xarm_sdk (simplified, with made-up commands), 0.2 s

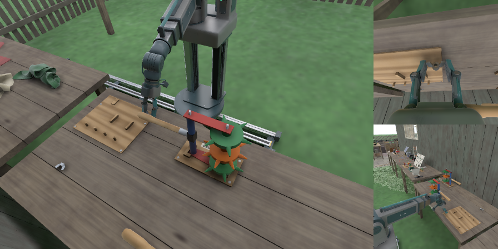R 677 122 796, 42 -3 -91, 7 100 0, 42. Base. Camera 1124 645 1465, -53 -38 -76, -51 86 -7
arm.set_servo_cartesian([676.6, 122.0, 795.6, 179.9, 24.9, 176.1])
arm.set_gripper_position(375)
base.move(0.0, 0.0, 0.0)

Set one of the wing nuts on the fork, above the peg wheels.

arm.set_servo_cartesian([675.9, 139.0, 838.6, 180.0, 19.7, 170.6])
arm.set_gripper_position(288)
